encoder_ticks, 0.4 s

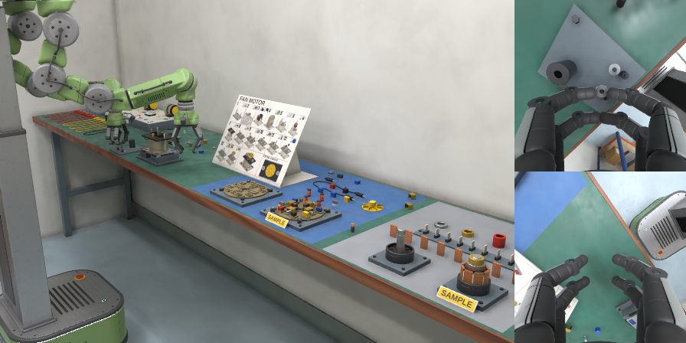R joints 24 -20 70 55 131 133 -34, 444 -359 108, -1 0 -100, -78 62 1, 34, tips 19 -25 147, 18 25 147, -18 25 147, -18 -25 147. L joints -6 -44 83 49 34 -106 77, 401 162 28, 0 0 -100, -80 -60 0, 12, tips 18 15 131, 18 -12 130, -18 -7 129, -18 7 128. Torso joints 749. Base. Camera -586 -2053 641, 60 74 -30, 78 -63 -2
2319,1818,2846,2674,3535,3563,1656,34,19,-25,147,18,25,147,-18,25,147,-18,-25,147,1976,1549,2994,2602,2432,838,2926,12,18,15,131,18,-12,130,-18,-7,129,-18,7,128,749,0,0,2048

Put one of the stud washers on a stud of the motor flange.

2319,1818,2851,2672,3531,3569,1652,34,19,-25,147,18,25,147,-18,25,147,-18,-25,147,1933,1540,3071,2649,2520,671,2997,0,18,12,128,18,-8,128,-18,-6,128,-18,6,128,746,0,0,2048
